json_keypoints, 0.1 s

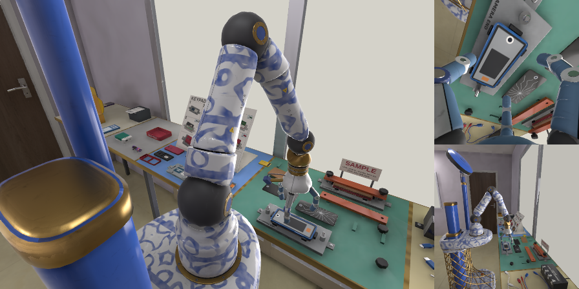R 387 -107 69, 2 -5 -100, 100 0 2, 104, tips 0 -61 146, 52 30 146, -52 30 147. Base. Camera -211 -231 623, 71 51 -48, 57 -82 -3
{"arm": {"points": [384.4, -100.7, 188.4, 325.1, -106.4, 67.0, 449.5, -106.9, 70.1], "thumb": [0.0, -60.5, 146.4], "index": [51.8, 30.3, 146.3], "middle": [-52.0, 30.2, 146.7]}, "base": [0.0, 0.0, 0.000]}

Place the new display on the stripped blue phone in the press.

{"arm": {"points": [399.6, -93.8, 206.9, 340.4, -110.4, 86.5, 462.5, -86.5, 87.5], "thumb": [0.0, -60.9, 146.5], "index": [52.0, 30.4, 146.2], "middle": [-52.0, 30.2, 145.9]}}
